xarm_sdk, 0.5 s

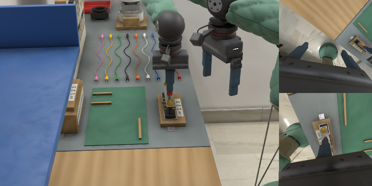R 618 -69 109, 0 0 -100, 92 -39 0, 0. L 630 226 265, 0 0 -100, 0 -100 0, 110. Camera 1232 1108 790, -35 -81 -47, -91 41 -2
right.set_servo_cartesian([617.7, -68.7, 109.1, -180.0, 0.1, 67.1])
right.set_gripper_position(0)
left.set_servo_cartesian([630.2, 225.7, 265.4, -179.9, 0.1, 0.1])
left.set_gripper_position(850)

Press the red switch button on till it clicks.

right.set_servo_cartesian([617.4, -69.2, 96.3, -179.9, 0.0, 67.1])
left.set_servo_cartesian([630.1, 225.6, 265.6, -180.0, 0.1, 0.1])
